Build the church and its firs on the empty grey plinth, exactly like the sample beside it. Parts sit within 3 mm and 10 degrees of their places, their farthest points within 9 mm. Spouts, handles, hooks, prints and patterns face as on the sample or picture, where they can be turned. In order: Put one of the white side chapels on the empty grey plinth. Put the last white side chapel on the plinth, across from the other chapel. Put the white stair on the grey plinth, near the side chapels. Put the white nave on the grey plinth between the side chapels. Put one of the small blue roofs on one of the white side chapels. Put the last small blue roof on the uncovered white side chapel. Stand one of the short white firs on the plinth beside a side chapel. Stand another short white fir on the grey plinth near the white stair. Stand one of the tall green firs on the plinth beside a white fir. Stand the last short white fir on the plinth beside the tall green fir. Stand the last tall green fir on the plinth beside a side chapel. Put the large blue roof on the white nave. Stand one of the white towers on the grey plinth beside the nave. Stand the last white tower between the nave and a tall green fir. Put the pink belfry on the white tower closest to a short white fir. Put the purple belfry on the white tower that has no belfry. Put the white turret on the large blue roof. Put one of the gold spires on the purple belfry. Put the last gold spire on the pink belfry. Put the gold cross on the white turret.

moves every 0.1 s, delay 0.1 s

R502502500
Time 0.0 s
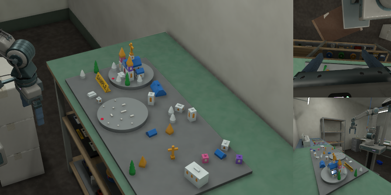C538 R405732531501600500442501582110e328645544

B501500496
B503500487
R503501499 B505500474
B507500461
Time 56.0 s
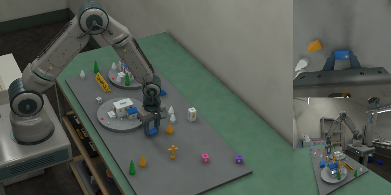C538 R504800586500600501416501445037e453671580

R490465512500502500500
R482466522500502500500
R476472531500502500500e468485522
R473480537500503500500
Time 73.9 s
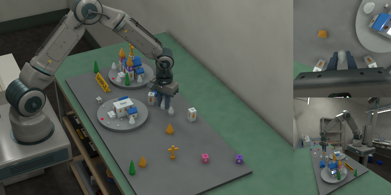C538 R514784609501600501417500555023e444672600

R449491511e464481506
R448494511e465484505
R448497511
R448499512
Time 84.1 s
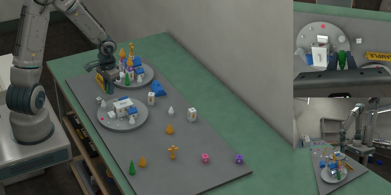C538 R460781626500600502441499581023e408655600

R515499448500507500500
R515504449500506500500e513501497
R514510450500506500500e517505502
R512518458500506500500
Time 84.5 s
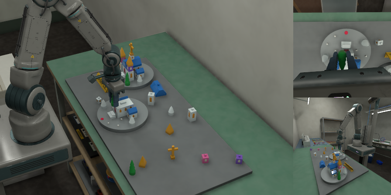C538 R466781604500600502449499586023e413652592

R509525468500505500500
R505526480499503500500
R502523490500502499500
R500515496
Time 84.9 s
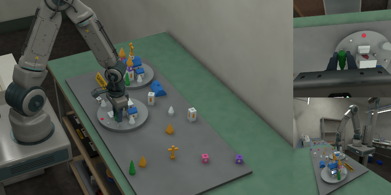C538 R470791593500600501455499589023e424656592

R499507498
R499502499500500500500
hold
hold
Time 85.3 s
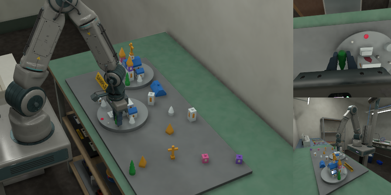C538 R470793593501600501455499589023e427658592

hold
R500502498
hold
R500503498
R500502498
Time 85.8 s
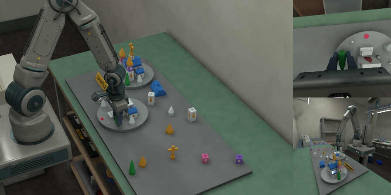C538 R470793593501600501455499589023e427658592

hold
hold
R499505498
R499508498
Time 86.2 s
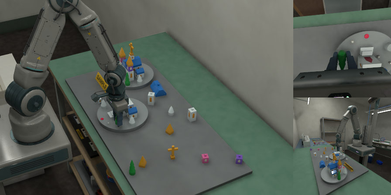C538 R470793593501600501455499589023e427658592

R500509498
R500508499
R500508499
R500508498
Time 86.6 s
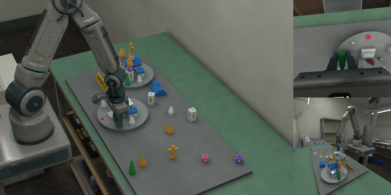C538 R470797593501600501455499589023e430659593

R500509497
R499510498
R499509498
hold
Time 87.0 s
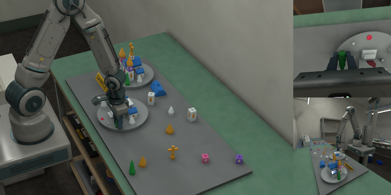C538 R470798593501600501455499589024e432660593

hold
R499510498
R499512498
R499513498
R499514498
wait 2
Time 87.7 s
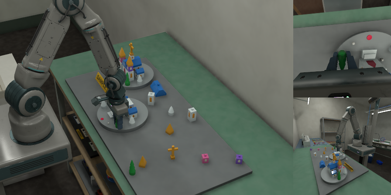C538 R470798593501600501455499589024e433660593

R499508498
R499503498500500501510
R499502497500500501509
hold
hold
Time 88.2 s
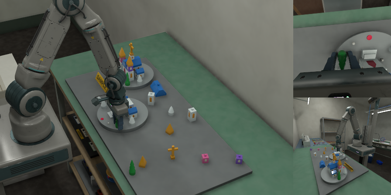C538 R470798593501600501455499589033e432660592

hold
R500501499
hold
hold
hold
